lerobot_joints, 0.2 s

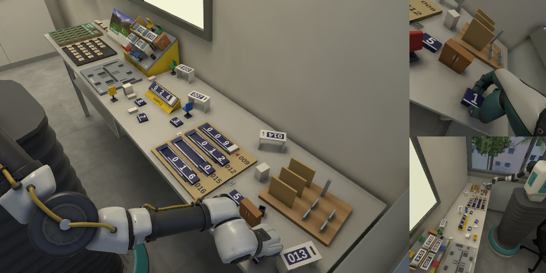R joints 2 46 59 63 -35 -21, 376 -614 34, 0 0 -100, 98 -18 0, 31, tips 15 22 124, 24 68 125, 6 68 125, -9 40 63, -21 39 58. Torso joints 457. Base. Camera 51 -752 754, 52 53 -68, 70 -71 -1
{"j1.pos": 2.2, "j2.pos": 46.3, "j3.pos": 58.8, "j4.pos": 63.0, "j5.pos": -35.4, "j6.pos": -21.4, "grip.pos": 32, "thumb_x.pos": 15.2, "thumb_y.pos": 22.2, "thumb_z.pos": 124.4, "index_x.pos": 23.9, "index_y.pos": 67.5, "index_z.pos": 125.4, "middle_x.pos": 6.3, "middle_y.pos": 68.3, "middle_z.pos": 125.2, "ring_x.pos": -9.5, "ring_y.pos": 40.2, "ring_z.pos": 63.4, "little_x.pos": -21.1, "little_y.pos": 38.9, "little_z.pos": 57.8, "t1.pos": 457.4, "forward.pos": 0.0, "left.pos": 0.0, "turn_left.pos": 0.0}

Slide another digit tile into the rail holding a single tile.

{"j1.pos": -5.6, "j2.pos": 51.6, "j3.pos": 72.8, "j4.pos": 57.9, "j5.pos": -36.9, "j6.pos": -6.2, "grip.pos": 16, "thumb_x.pos": 15.6, "thumb_y.pos": 33.1, "thumb_z.pos": 122.4, "index_x.pos": 23.1, "index_y.pos": 62.4, "index_z.pos": 124.4, "middle_x.pos": 6.3, "middle_y.pos": 61.8, "middle_z.pos": 123.7, "ring_x.pos": -9.5, "ring_y.pos": 40.7, "ring_z.pos": 62.2, "little_x.pos": -21.1, "little_y.pos": 39.9, "little_z.pos": 55.8, "t1.pos": 457.5, "forward.pos": 0.0, "left.pos": 0.0, "turn_left.pos": 0.0}
